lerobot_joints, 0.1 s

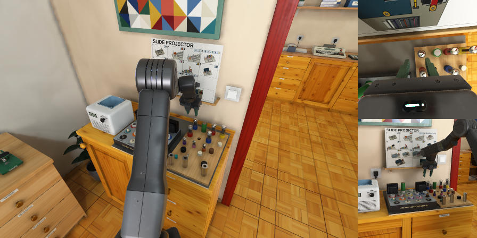R joints 28 52 57 -9 52 26, 641 -417 151, 23 -27 -94, -76 -65 0, 42. Torso joints 480. Base. Camera -86 -35 689, 75 -31 -58, -38 -92 0
{"j1.pos": 28.3, "j2.pos": 51.7, "j3.pos": 57.3, "j4.pos": -9.2, "j5.pos": 51.9, "j6.pos": 25.8, "grip.pos": 38, "t1.pos": 480.4, "forward.pos": 0.0, "left.pos": 0.0, "turn_left.pos": 0.0}

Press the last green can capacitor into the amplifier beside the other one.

{"j1.pos": 32.4, "j2.pos": 52.1, "j3.pos": 59.3, "j4.pos": -9.4, "j5.pos": 45.5, "j6.pos": 22.4, "grip.pos": 38, "t1.pos": 480.4, "forward.pos": 0.0, "left.pos": 0.0, "turn_left.pos": 0.0}
